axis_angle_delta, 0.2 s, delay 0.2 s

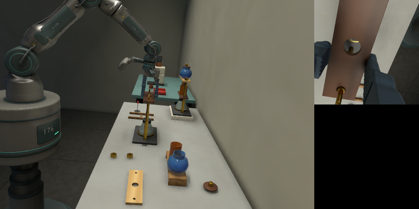R 488 343 236, -9 -3 -100, -95 -30 9, 55. Base. Camera 886 -836 557, -25 92 -29, 95 29 10

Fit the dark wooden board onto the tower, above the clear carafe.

position: -0.1 0.0 -5.9; rotation: 0.23 -0.97 0.03 0.1; gripper: 4.4
base: 0.0 0.0 0.0
